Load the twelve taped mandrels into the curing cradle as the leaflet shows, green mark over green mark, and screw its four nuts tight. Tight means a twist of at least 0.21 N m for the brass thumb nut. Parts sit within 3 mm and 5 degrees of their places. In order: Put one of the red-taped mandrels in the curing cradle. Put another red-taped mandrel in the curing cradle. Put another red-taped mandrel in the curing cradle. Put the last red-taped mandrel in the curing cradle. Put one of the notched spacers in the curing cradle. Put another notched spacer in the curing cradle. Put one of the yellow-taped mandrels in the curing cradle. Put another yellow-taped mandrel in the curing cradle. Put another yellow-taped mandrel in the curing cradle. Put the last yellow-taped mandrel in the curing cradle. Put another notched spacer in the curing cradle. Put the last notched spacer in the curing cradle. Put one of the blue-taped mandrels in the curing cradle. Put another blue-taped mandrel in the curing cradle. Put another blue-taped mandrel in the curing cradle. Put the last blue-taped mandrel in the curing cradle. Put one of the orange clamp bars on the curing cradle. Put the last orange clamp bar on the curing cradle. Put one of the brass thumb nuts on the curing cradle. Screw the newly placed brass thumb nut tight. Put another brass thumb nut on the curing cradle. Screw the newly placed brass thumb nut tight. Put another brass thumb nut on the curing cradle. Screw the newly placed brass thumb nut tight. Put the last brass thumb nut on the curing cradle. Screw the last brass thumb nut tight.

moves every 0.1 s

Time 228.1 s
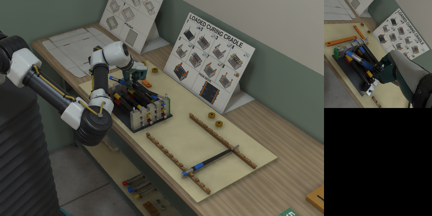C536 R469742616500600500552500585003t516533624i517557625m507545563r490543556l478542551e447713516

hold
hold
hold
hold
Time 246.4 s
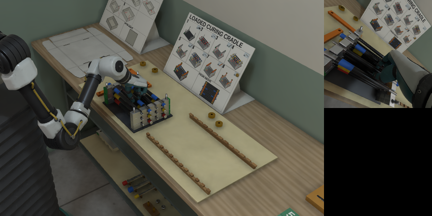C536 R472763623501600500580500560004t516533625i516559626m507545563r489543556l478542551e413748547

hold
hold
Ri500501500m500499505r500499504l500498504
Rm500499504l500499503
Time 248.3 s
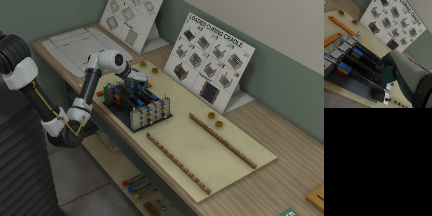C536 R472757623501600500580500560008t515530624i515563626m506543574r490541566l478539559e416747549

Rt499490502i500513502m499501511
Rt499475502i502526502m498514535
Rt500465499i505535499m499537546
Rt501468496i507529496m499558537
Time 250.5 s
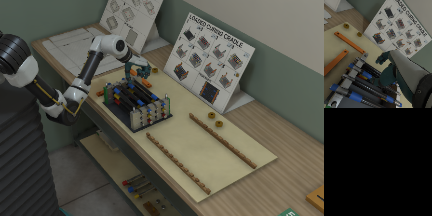C536 R472753649500600500580500560049t515517625i524578625m506584626r490541566l478539559e408744581

R499499556t500502500i500495500m500488500
R499502557501501499500t500502500i500496500m500495500
R499506557501501499500m500495500
R499513554t500503499i500497500m500499499
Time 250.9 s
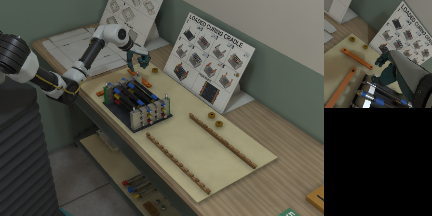C536 R471755673500600499581501559036t515521625i524571625m506574626r490541566l478539559e406733599

R499520549t500501500i500499500m500497500
R499528538t500504499i500498499m500498499
R499532526t500499500i500501500m501500500
R499530513501501500500t500499500m500499500
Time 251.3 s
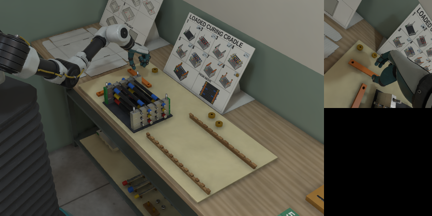C536 R471766690500600499581501559031t516524624i524570625m506571625r490541566l478539559e406724609

R500522504
R500512500
hold
hold
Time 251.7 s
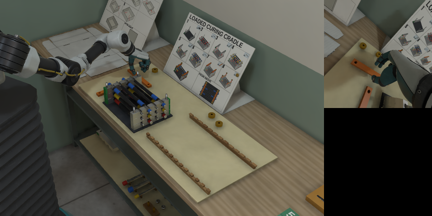C536 R471772691500600500581500559033t515523624i524571625m506570625r490541566l478539559e407723610

hold
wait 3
R500503498
R500509497
R500514497
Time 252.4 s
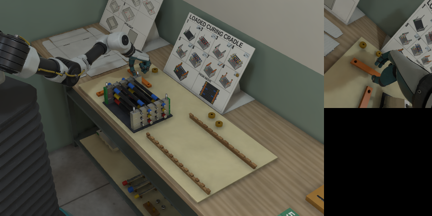C536 R472774690500600500581500559033t515523624i524571625m506570625r490541566l478539559e407723609

R499513498
R499509499501501499500
R498505500
R498502500500500500500
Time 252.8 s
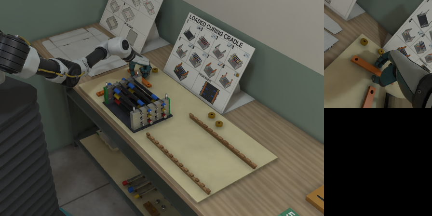C536 R472779690500600501582499558033t515523624i524571625m506570625r490541566l478539559e407724609

hold
hold
Rt500504500i500495500m500495500
hold
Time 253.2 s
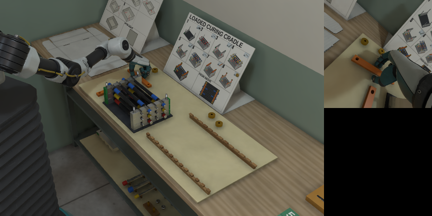C536 R472779690500600500581500558032t515523624i524570625m506569625r490541566l478539559e407723609

Ri500495500m500495500
Rt500504500i500495500m500495500
Rt500504500i500495500m500495500
Rt500505500i500495500m500495500
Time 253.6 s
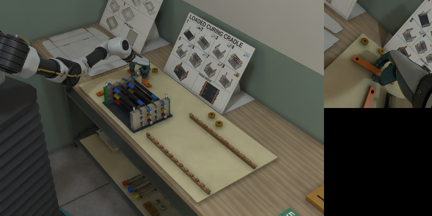C536 R472779690500600500581500558022t515526624i524563625m506563625r490541566l478539559e407723609

Rt500505500i500495500m500495500
Rt500505500i500495500m500501500
Rt500503499i500499499m500499499
Rt500509498i499497499m500496498r500500499l501500499
Rt501515495i498494497m500493497r500500497l501500497
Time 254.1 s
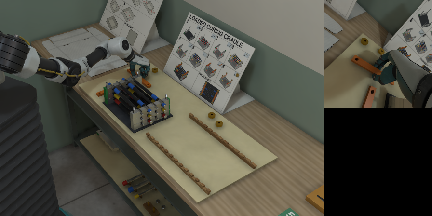C536 R472779690500600500581500558017t516528625i524560625m506560625r490541565l479539559e407723609

Rt501519494i498492497m500492497
Ri499492497r500500497
Rm499492497r500500497l501500498
Rl501500498
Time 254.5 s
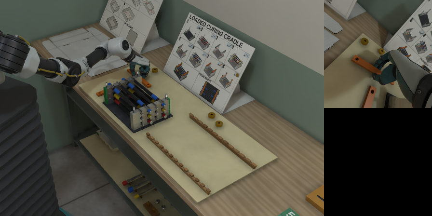C536 R472779690500600500581500558015t515530624i524560625m506560625r490541561l479539556e407723609

Rr500500497l500500498
Rl500500498
R499497499r500501497l500500498
R499490499500499500500
R499480499500497500500r500501498l500501498
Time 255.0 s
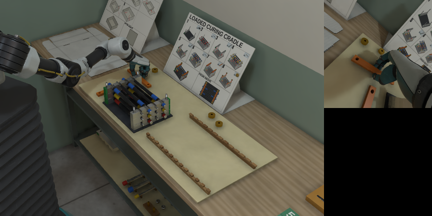C536 R472778690500600500581500559015t515530624i524560625m506560625r490541558l479540553e407724609

R499468497500492499500
R499460493500488500500
R501454488500484500500r500501499l500501499
R503453482500481500500
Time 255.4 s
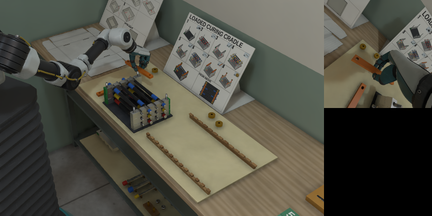C536 R472764688500600500571500570015t515530624i524560625m506560625r490542557l478541551e408726606

R504459475499480501500
R505465470499480501500
R505472467499480501500
R505478465499479500500
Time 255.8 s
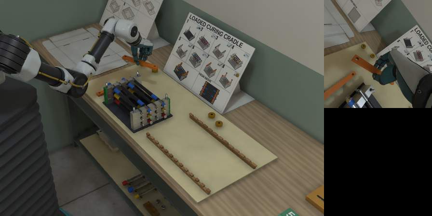C536 R474750676500600500549500587015t515530624i524560625m506560625r490542556l478541551e415730599

R505483464499479500500
R505486463499479501500
R505490463499480501500
R506492462499480501500
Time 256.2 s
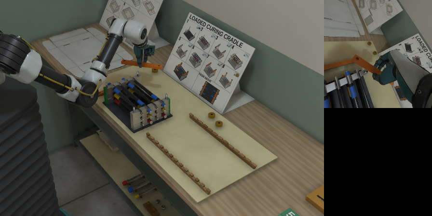C536 R477745661501600498521501598015t515530624i524560625m506560625r490542556l478541551e426732586

R506495462499480501500
R506496462499480501500
R506498461499480501500
R507499460499480500500
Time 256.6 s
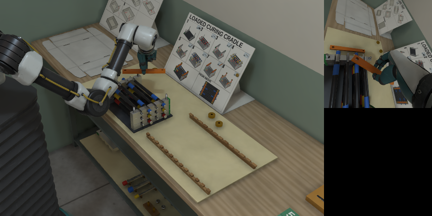C536 R480744646501600497492503600015t515530624i524560625m506560625r490542556l478541551e438730569

R507499458499480500500
R507500458499480501500
R507501455499480501500
R508503453500481501500
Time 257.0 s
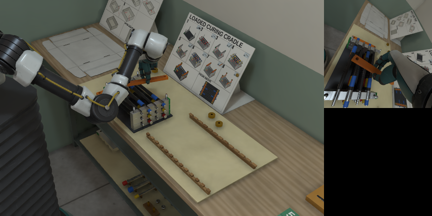C536 R483745629502600496464504593015t515530624i524560625m506560625r490542556l478541551e448723550

R508505455500483500500
R507507458499485500500
R504510470499489500500
R502511481500492500500
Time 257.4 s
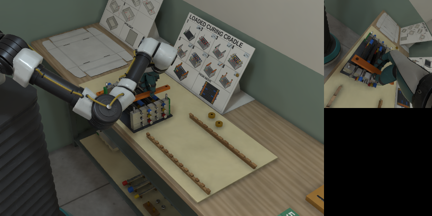C536 R486749612503600496445505583015t515530624i524560625m506560625r490542556l478541551e452714535

R501507492
R500501497
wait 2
Rm500491496r499501500
hold
